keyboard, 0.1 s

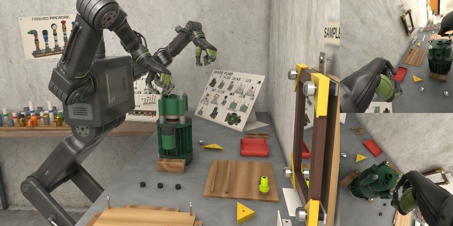R -44 213 1080, -4 97 -23, 98 0 -19, 2, tips 18 34 106, 18 58 108, 6 45 62, -10 42 56, -22 42 51. L 144 150 1369, -9 97 -24, -57 15 81, 8, tips 18 -30 106, 18 -64 108, 6 -44 74, -10 -40 66, -22 -39 60. Base. Camera 487, -1 25 97, 100 5 0

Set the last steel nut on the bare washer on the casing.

R> d1 f1 x2
